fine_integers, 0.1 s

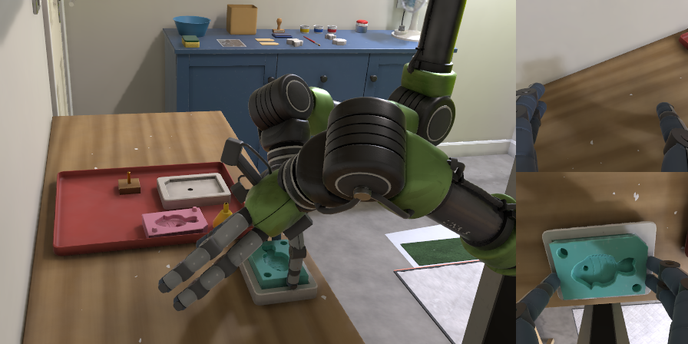R 407 -20 38, 2 0 -100, 4 -100 0, 97, tips 0 -57 146, 12 57 147, -12 57 147. L 569 161 167, 74 -9 -67, -34 -91 -25, 126, tips 0 75 145, 12 -74 147, -12 -74 147. Base. Camera 649 675 532, -24 -87 -43, -97 24 6
40700,-2035,3782,31366,593,242,9736,0,-5735,14561,1151,5716,14676,-1152,5706,14674,56937,16084,16697,-27146,6417,-12339,12610,0,7518,14543,1152,-7407,14654,-1151,-7407,14654,0,0,0

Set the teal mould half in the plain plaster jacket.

40703,-2044,3727,31366,595,248,8385,0,-5635,14561,1152,5716,14776,-1152,5706,14774,56926,16092,16705,-27143,6419,-12332,12610,0,7520,14542,1151,-7410,14652,-1152,-7410,14652,-4,-10,1
